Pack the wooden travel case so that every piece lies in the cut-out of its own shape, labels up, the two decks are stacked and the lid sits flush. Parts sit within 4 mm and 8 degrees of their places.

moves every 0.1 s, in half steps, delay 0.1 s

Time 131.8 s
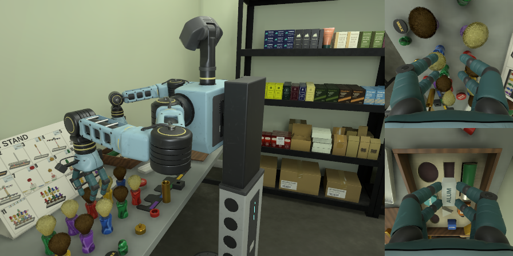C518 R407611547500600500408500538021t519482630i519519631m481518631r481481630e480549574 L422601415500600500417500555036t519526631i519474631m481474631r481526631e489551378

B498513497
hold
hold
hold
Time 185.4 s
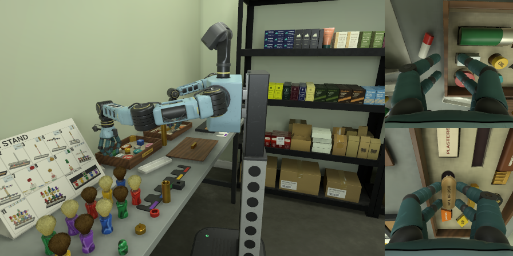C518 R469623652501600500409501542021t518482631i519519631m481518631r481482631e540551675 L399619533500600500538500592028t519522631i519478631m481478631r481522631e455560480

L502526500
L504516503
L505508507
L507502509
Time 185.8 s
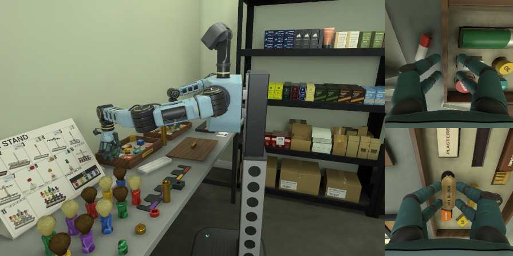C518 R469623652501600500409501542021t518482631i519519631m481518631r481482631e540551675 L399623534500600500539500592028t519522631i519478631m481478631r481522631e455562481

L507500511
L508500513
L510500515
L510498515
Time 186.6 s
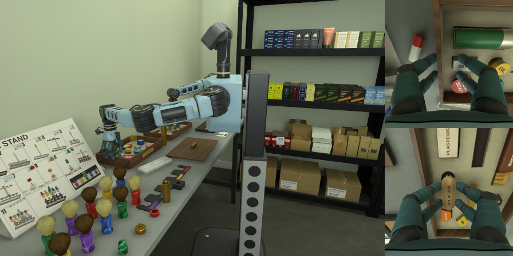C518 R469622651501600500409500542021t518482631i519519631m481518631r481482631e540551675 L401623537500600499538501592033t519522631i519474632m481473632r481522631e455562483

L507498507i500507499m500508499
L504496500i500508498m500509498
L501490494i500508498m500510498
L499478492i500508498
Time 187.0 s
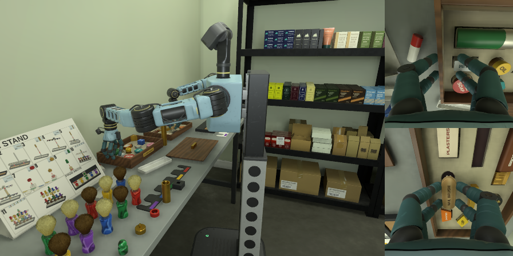C518 R469623651501600500409501542021t518482631i519519631m481518631r481482631e540551675 L401623538500600499538500592031t519522631i519476631m481475632r481522631e455562483

L499464492m500508498
L499458490i500505499
L496460484500502500500
L489474477500512500500i500498501m500498500
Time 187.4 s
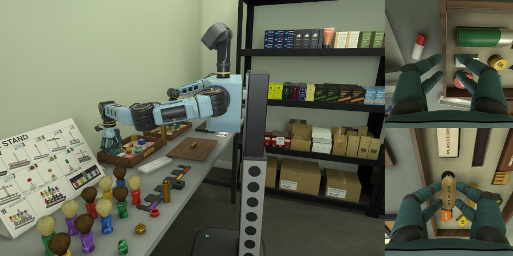C518 R469623652500600500409500542021t518482631i519519631m481518631r481482631e540551675 L401618537500600500539500592024t519522631i519482630m481483630r481522631e454561482

L482486472500526500500i500496501m500495501
L478494468500538500500
L476498467500546500500i500497501m500496501
L476500465500548500500
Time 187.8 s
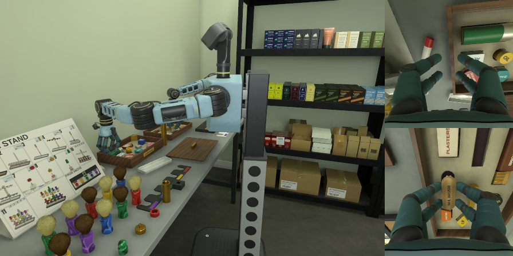C518 R469623652501600500409501542021t518482631i519519631m481518631r481482631e540551675 L398616533500600500550500586027t519522631i519479631m481479631r481522631e454559481

L476500465500548502500
L476500467500544502500i500499500
L478500472500538502500
L487500479500526500500
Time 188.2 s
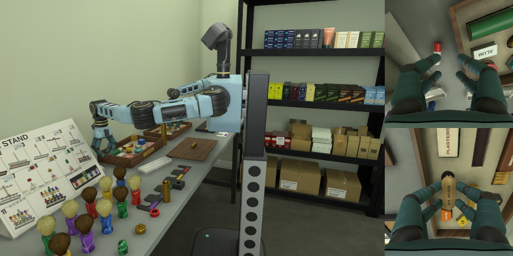C518 R469623652501600500409501542021t518482631i519519631m481518631r481482631e540551675 L394616528500600500570500571028t519522631i519478631m481478631r481522631e454559480

L495498489500516500500
hold
hold
hold
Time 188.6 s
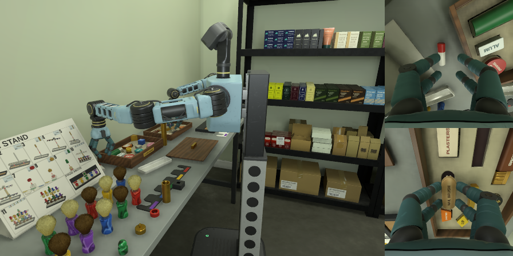C518 R469623652501600500409501542021t518482631i519519631m481518631r481482631e540551675 L392616526500600500577500564029t519522631i519478631m481478631r481522631e454558481

L502500498
R502500498 L502502498
R501508496500500502500 L497512494
R503518496500498502500 L495524493
R501524496 L493538489
R502524498 L490544487
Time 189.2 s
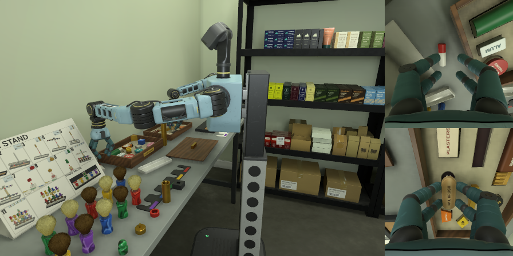C518 R469624651500600500409500541021t518482631i519519631m481518631r481482631e540551675 L391618526500600500577500564029t519522631i519478631m481478631r481522631e454559482

R502520498 L490546485
R502516498t500507498i500488496m500489497r500512496 L490544485500500502500
R502512498t500502499i500496499m500496499r500504499 L492542485
R502508498t500499500i500501500m500501500r500499500 L492536487
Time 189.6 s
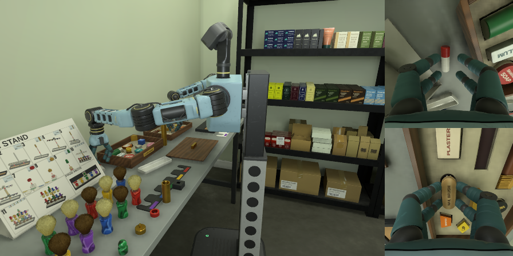C518 R469628651500600500409500541021t518482631i519519631m481519631r481481631e539552675 L390626524500600500577500564029t519522631i519478631m481478631r481522631e454562483

Rt500497500i500503500m500503500r500497500 L495530489
Rt500497500i500503500m500503500r500497500 L497526492
L501520494
R502496498t500498500 L501516496t500494500i500505500m500505500r500495500
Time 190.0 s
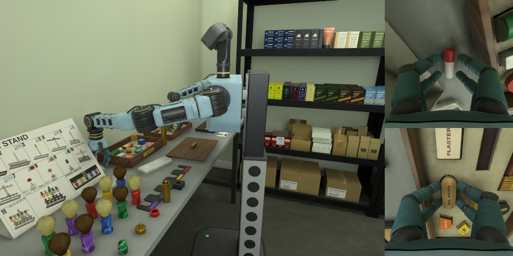C518 R469629651500600500409500541027t518479631i519522631m481522631r481478631e539552675 L388631522500600500577500564029t519522631i519478631m481478631r481522631e455564485

R502482500
R502464498t500499500 L502506498i500505500r500495500
R503442496m500501500r500499500 Lt500494500i500505500m500505500r500495500
R506426487i500501500 L504500498t500494500i500505500m500505500r500495500
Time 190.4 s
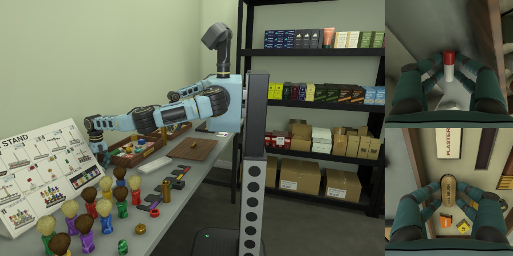C518 R469627651500600500409500541029t518477631i519523631m481522631r481478631e539552675 L388632522500600500577500564019t519517631i519482631m481482631r481518631e455565485

R510430469 Lt500499500i500501500m500501500r500499500
R517444443 Lt500496498i500508497m500506498r500493498
R526466414 Lt500492496i500514494m500513495r500487495
R531484391 Lt500489495i500518492m500517493r500483492
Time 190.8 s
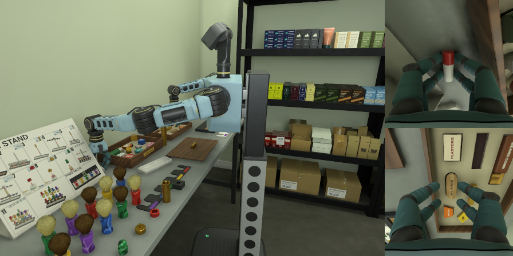C518 R470617648499600500409499541030t518477631i519523631m481523631r481477631e541551675 L388632522500600500577501564017t519515632i519483632m481483631r481516632e455565485

R535498377e459490497 L502494498r500484493e499500504
R537506373 L502488498e498496502
R536514379 L504482500
R535520391 L504474503
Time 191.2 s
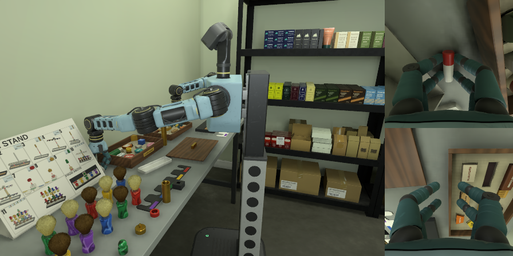C518 R475615630499600501409499541030t518477631i519523631m481523631r481477631e536550675 L388632522500600500577501564014t519514631i519484631m481484631r481515631e455565485

R530520412 L509468507
R522518435 L511462509
R515512460 L513456510
L516448512
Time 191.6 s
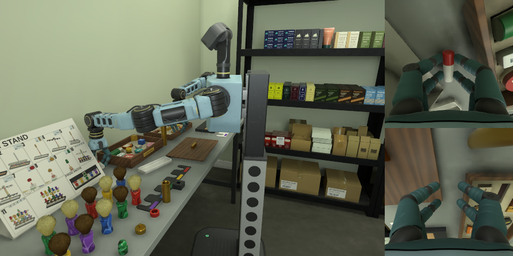C518 R479618616500600501409499541030t518477631i519523631m481523631r481477631e527549674 L389628523499600500577501564014t519514631i519484631m481484631r481515631e455563483

L518442514
L522438515
R502500498 L525444523
L532456532502500498500
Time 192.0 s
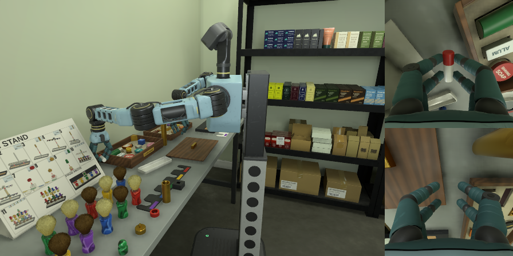C518 R480619613500600500409500541030t518477631i519523631m481523631r481477631e525549673 L391620525499600500577501564014t519514631i519484631m481484631r481515631e454560481

L542470543
L549478554
L554486560
L555490558
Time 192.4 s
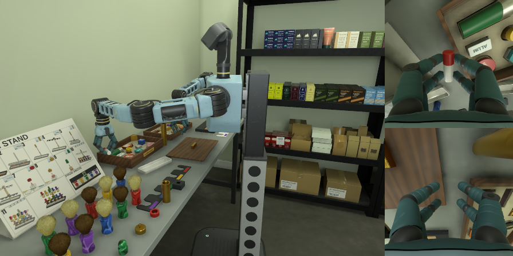C518 R480619613500600500409500541030t518477631i519523631m481523631r481477631e525549673 L397614533500600500577500564014t519514631i519484631m481484631r481515631e454558480

L547494541500506500500
L540496517500516500500
L538496497500528500500
L543496487500538500500
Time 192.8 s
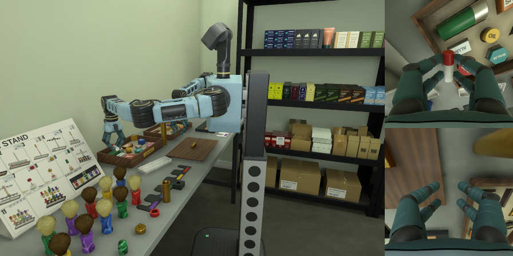C518 R480619613500600500409500541030t518477631i519523631m481523631r481477631e525549673 L404613539499600500580501561014t519514631i519484631m481484631r481515631e454558479

L548498480500546498500
L552500480500550498500
L552502480500550498500
L550504482500546500500
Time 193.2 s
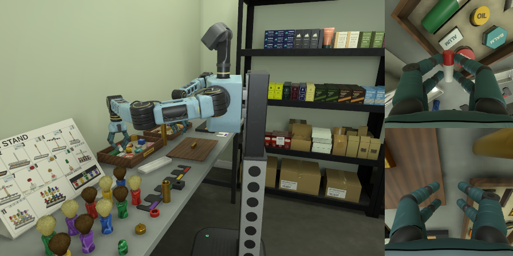C518 R480619613500600500409500541030t518477631i519523631m481523631r481477631e525549673 L410613537499600500590501543014t519514631i519484631m481484631r481515631e455558474

L540504483500538500500
L531504486500528500500
L519504492500518498500
hold
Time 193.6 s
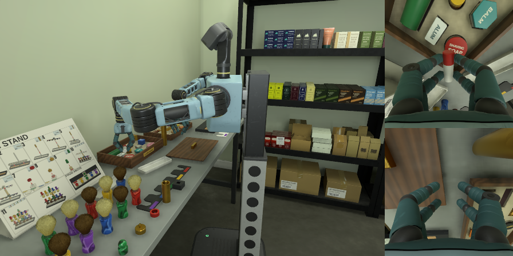C518 R480619613500600500409500541030t518477631i519523631m481523631r481477631e525549673 L417613534499600500598501521014t519514631i519484631m481484631r481515631e457558468

hold
hold
hold
B500499497
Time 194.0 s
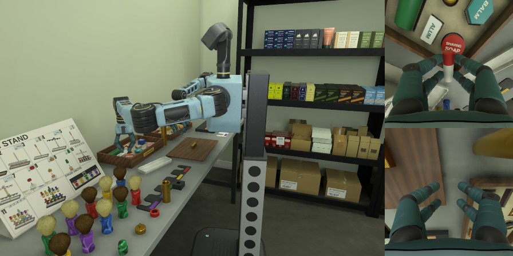C518 R480619613500600500409500541030t518477631i519523631m481523631r481477631e525549673 L418614534500600500598500518014t519514631i519484631m481484631r481515631e457558468

B500496488
L504498500 B501491474
B501486460
L505498505500500500500 B501482448
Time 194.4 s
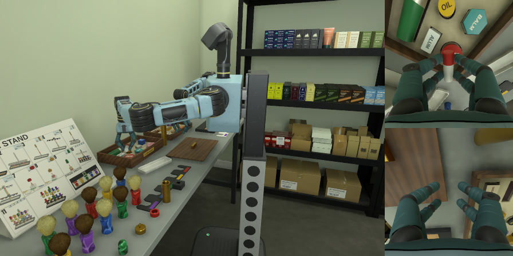C518 R483619618500600500411500545030t518477631i519523631m481523631r481477631e530549675 L418614542500600500599500514014t519514631i519484631m481484631r481515631e455558473

B500478438
B500475430
B500473424
B500473421
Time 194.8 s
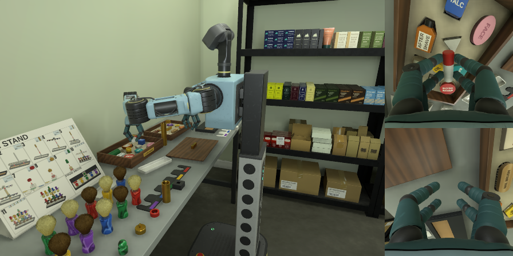C518 R502619641500600500422500563030t518477631i519523631m481523631r481477631e562549688 L422614580500600500600500492014t519514631i519484631m481484631r481515631e443559507

B500473421
B500474423
B501475428
L500498496 B501477435
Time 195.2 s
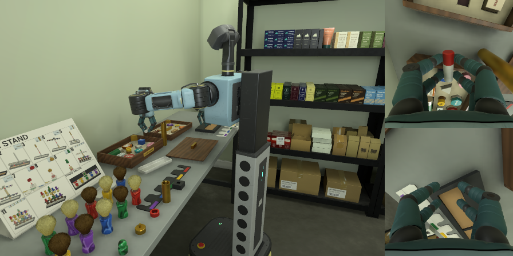C518 R527619660500600500438500579030t518477631i519523631m481523631r481477631e595549692 L436614618500600500596500471014t519514631i519484631m481484631r481515631e440559542

B501480445
Lt500491497m500517493 B500485456
B500490469
B500494483
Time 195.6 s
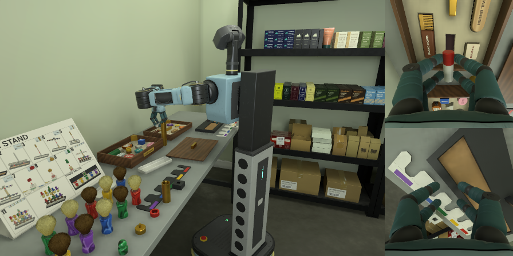C518 R543619669500600500448500586030t518477631i519523631m481523631r481477631e612549692 L447614639500600499591500459014t519514631i519484631m481484631r481515631e441558560

hold
hold
hold
hold
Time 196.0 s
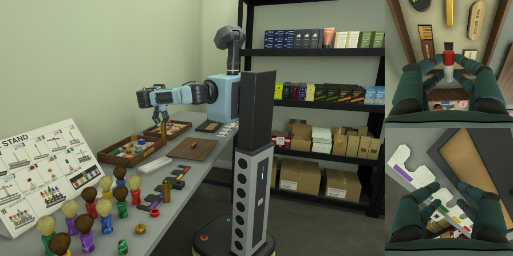C518 R545619669500600500450500587030t518477631i519523631m481523631r481477631e616549691 L448614641500600500590500457014t519514631i519484631m481484631r481515631e441559564

hold
L502512498
L500526496
L499540494
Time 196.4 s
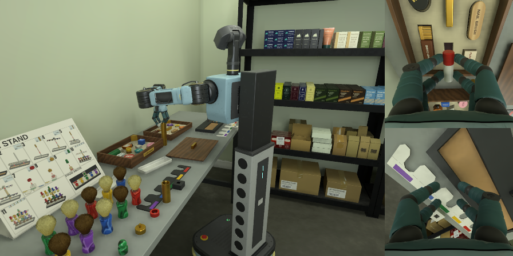C518 R545619669500600500450500587030t518477631i519523631m481523631r481477631e617549691 L448615641500600500590500457014t519514631i519484631m481484631r481515631e442559564

L499546494
L500548496
L500550496
L500542496
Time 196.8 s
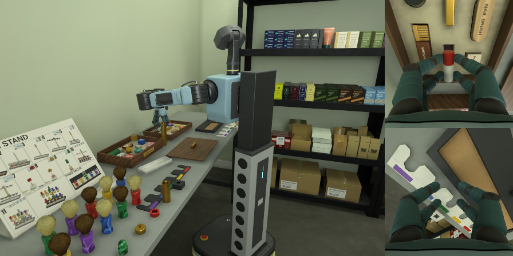C518 R545619669500600500450500587030t518477631i519523631m481523631r481477631e617549691 L448623640500600500590500457014t519514631i519484631m481484631r481515631e442562564

L501534496
L501524496
L502518498t500493498i500512496m500513495r500489496
L502512498t500498500i500504499m500504499r500496499
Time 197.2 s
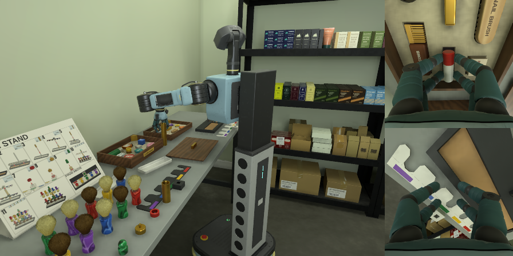C518 R545619669500600500450500587030t518477631i519523631m481523631r481477631e617549691 L448627640500600500590500457014t519514631i519484631m481484631r481515631e442564564

L500508498t500501500i500499500m500499500r500501500
L500504498t500503500i500497500m500497500r500503500
Lt500505500i500495500m500495500r500505500
Lt500507500i500493500m500493500r500507500
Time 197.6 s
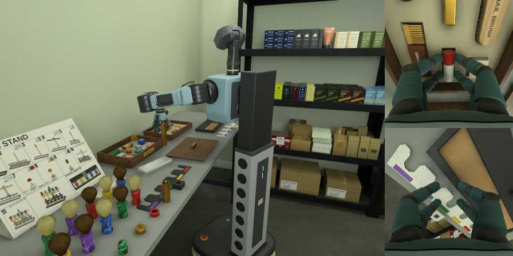C518 R545619669500600500450500587030t518477631i519523631m481523631r481477631e617549691 L448628640500600500590500457019t519517631i519482631m481482631r481517631e442564564

L500500498t500507500i500493500m500493500r500507500
L502482498t500506500i500493500m500493500r500506500
L502460500t500504500r500505500
L504436503t500501500i500499500m500499500r500501500
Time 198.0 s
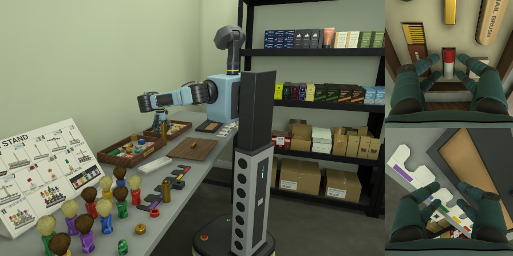C518 R545619669500600500450500587030t518477631i519523631m481523631r481477631e617549691 L448626640500600500590500457034t519525631i519475631m481475631r481524631e442564564

L508424513t500498500i500502500m500502500r500499500
L521438538i500503500m500503500r500498500
L534462564t500496500i500504500m500504500r500496500
L545490589t500497499i500505499m500504499r500495499
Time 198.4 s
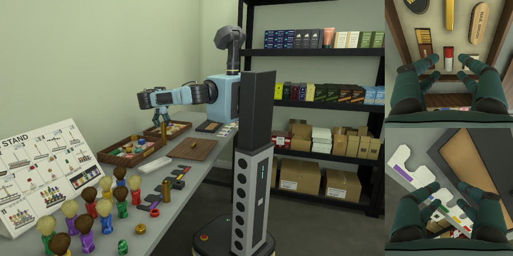C518 R545619669500600500450500587030t518477631i519523631m481523631r481477631e617549691 L449617643500600500590500457031t519523631i519476631m481476631r481524631e442560566

L551508601t500498500i500502500m500502500r500498500
L547516589t500496499i500506499m500506499r500494499
L539516568t500500501i500500501m500500501r500501500
L523512541502498502500t500501500r500501500
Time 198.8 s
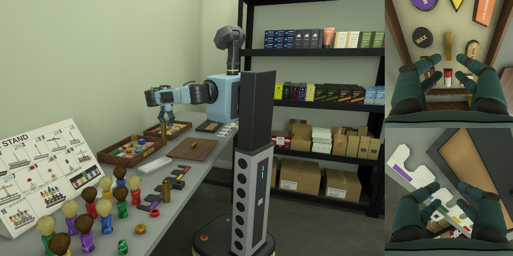C518 R545619669500600500450500587030t518477631i519523631m481523631r481477631e616549691 L457618658501600499590499457023t519519631i519480630m481480630r481519631e449560580

L512506519
L505502505i500499500m500499500
hold
hold
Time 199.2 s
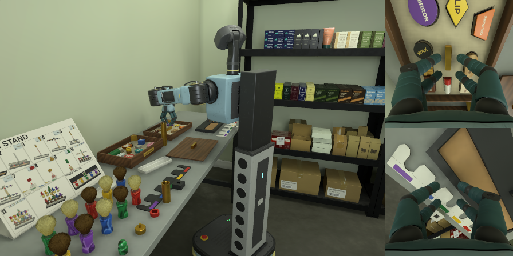C518 R545619669500600500450500587030t518477631i519523631m481523631r481477631e617549691 L459619662500600500591500458026t519521631i519479631m481479631r481521631e453561585

L500510498
L500520498
L498530498
L498534498
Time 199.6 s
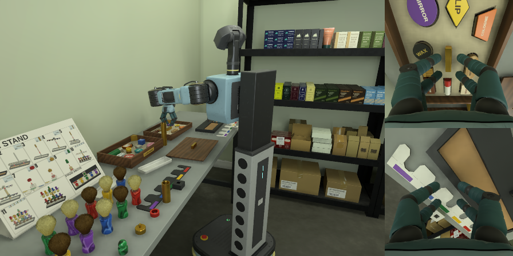C518 R545619669500600500450500587030t518477631i519523631m481523631r481477631e617549691 L459622662500600500591500458026t519521631i519479631m481479631r481521631e453562586

L498532498
L500528498t500496500i500505500m500505500r500496500
L500520496
L500514496t500496500i500505500r500496500
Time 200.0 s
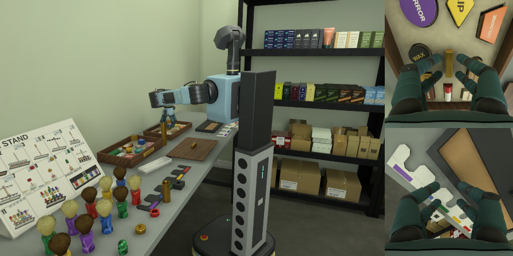C518 R545619669500600500450500587030t518477631i519523631m481523631r481477631e617549691 L458626662500600500591500458023t519520631i519481631m481481631r481520631e453564586

L500508496t500496500i500505500m500505500r500496500
Lt500496500i500505500m500505500r500496500
Lt500496500i500505500m500505500r500496500
L502500498t500496500i500505500m500505500r500496500
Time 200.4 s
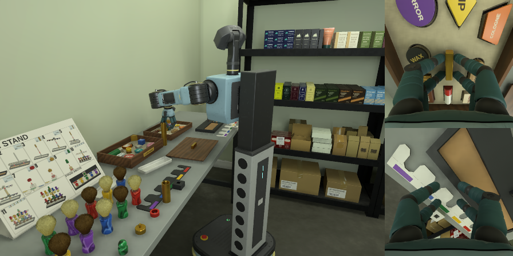C518 R545619669500600500450500587030t518477631i519523631m481523631r481477631e617549691 L458628662500600500591500458013t519515631i519486631m481486631r481515631e454564586

Lt500499500i500501500m500501500r500499500
Lt500489495i500518492m500518492r500483493
Lt500478488i500533479m500533479r500468481
Lt500471482i500542467m500541468r500459470
L500498498i500540468
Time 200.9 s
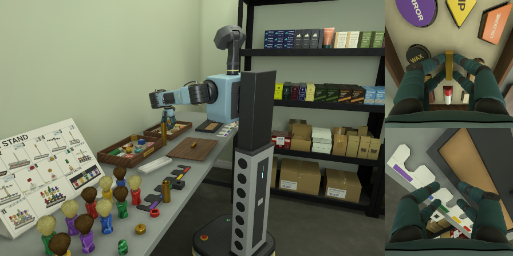C518 R545619669500600500450500587030t518477631i519523631m481523631r481477631e617549691 L458628662500600500591500458007t519512630i519489631m481489631r481512630e454564586

L500492498t500473483
L500478496r500461471
L500456496
L500420496
L499390494
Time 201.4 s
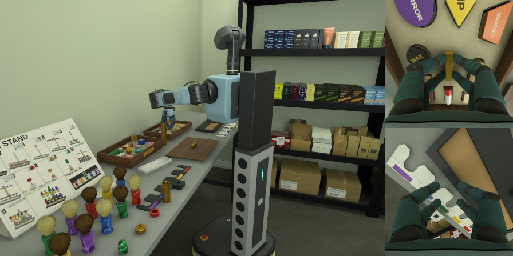C518 R545619669500600500450500587030t518477631i519523631m481523631r481477631e617549691 L458626662500600500591500458007t519512630i519489631m481489631r481512630e453564586

L496362486
L493352477
L486354467
L483366458
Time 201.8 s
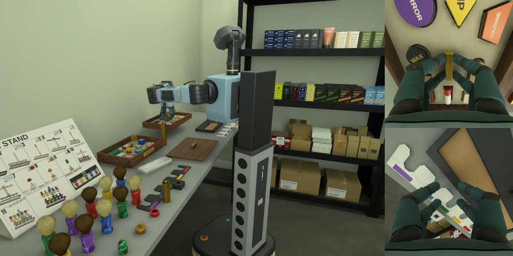C518 R545619669500600500450500587030t518477631i519523631m481523631r481477631e617549691 L457606661500600500591500458007t519512630i519489631m481489631r481512630e450554583

L474396439
L466426420
L455456395
L447474378500498498500t499474484
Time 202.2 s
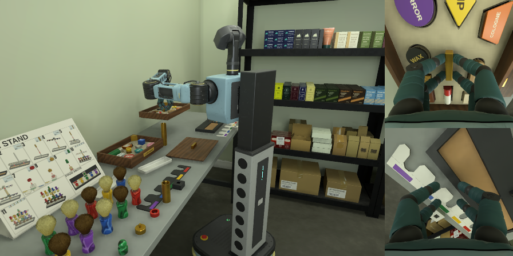C518 R545619669500600500450500587030t518477631i519523631m481523631r481477631e617549691 L454592653500600500591500458007t519512630i519489631m481489631r481512630e446549578

L441484366
L439488362
L441490362
L441490362
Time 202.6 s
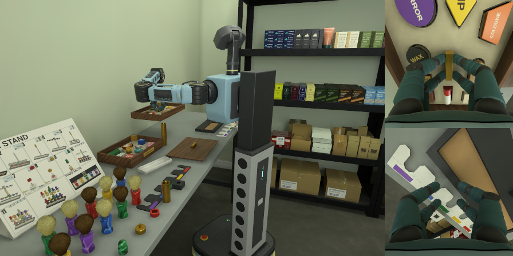C518 R545619669500600500450500587030t518477631i519523631m481523631r481477631e617549691 L446589635500600501591500459007t518512630i519489631m481489631r481512630e440549559

L441490362
L441490360498498500500
L441490360
L441490360
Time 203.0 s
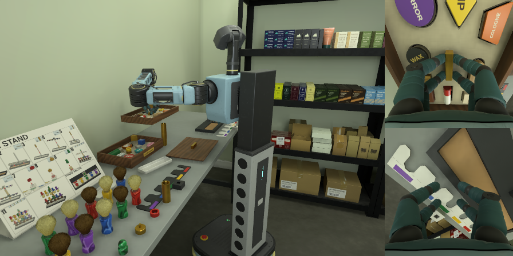C518 R545619669500600500450500587030t518477631i519523631m481523631r481477631e617549691 L435588611500600501591500459007t518512630i519489631m481489631r481512630e439550533

L441490362
L441490362
L441488364500498500500
L444490368
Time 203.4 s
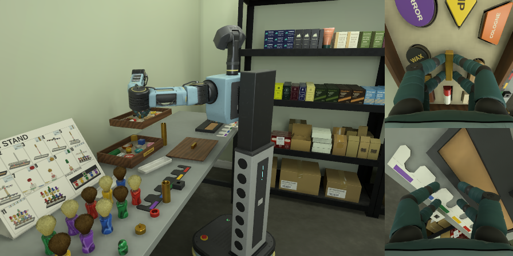C518 R544619669500600500450500587030t518477631i519523631m481523631r481477631e617549691 L426587590500600500591500460007t518512630i519489631m481489631r481512630e445550515

L451498381
L460510400
L474540433
L485572460t500474485i500540468r500461470
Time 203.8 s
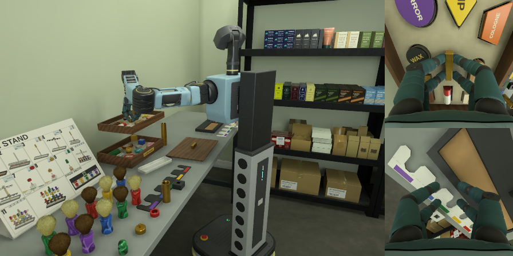C518 R544619669500600500450500587030t518477631i519523631m481523631r481477631e617549691 L419588574501600501592500460007t518512630i519489631m481489631r481512630e450549506

L496598480
L501608492
L503594496
L504572498
